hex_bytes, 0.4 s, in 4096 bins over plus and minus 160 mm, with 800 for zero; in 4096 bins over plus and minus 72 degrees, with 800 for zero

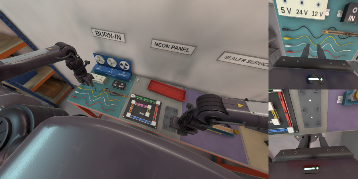R 233 552 89, 0 100 0, 94 0 -33, 38. L -335 552 396, 0 100 0, 95 0 -32, 26. Base. Camera 1475, 0 84 54, 100 0 0

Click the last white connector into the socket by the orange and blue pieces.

7E7A9F7F9800800800A827FB8027FD800800800C36800800800
